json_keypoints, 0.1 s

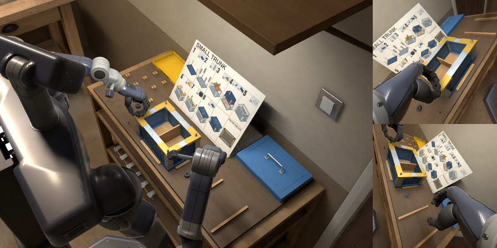R 412 -147 217, 0 0 -100, 77 63 0, 34, tips 15 22 124, 23 71 126, 7 72 125, -10 40 66, -21 39 59. L 387 259 151, -7 -10 -99, -89 45 2, 18, tips 14 -31 124, 23 -63 125, 6 -65 125, -10 -43 56, -22 -41 51. Base. Camera -33 -646 1222, 38 53 -76, 81 -59 0
{"right": {"points": [411.4, -147.5, 337.4, 390.8, -164.3, 217.4, 432.4, -130.1, 217.5], "thumb": [14.9, 22.4, 124.1], "index": [23.5, 70.8, 125.7], "middle": [6.8, 71.6, 125.4], "ring": [-9.9, 40.2, 65.8], "little": [-21.1, 39.3, 59.3]}, "left": {"points": [396.2, 271.5, 270.0, 370.5, 267.5, 151.4, 404.0, 250.3, 150.7], "thumb": [14.4, -31.5, 124.2], "index": [23.3, -63.5, 124.8], "middle": [6.1, -64.7, 125.3], "ring": [-10.4, -42.7, 56.3], "little": [-21.9, -41.5, 51.4]}, "base": [0.0, 0.0, 0.000]}

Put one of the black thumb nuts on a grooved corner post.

{"right": {"points": [411.9, -147.7, 338.0, 391.2, -164.7, 217.9, 433.1, -130.2, 218.1], "thumb": [15.0, 22.0, 124.9], "ring": [-10.0, 40.2, 65.3], "little": [-21.7, 39.3, 58.6]}, "left": {"points": [396.6, 271.2, 266.4, 377.8, 263.7, 147.6, 397.6, 253.6, 147.2], "thumb": [14.8, -38.8, 122.2], "index": [22.9, -59.9, 124.0], "middle": [6.0, -60.6, 123.5], "ring": [-10.6, -43.0, 56.1], "little": [-21.2, -40.9, 51.8]}}
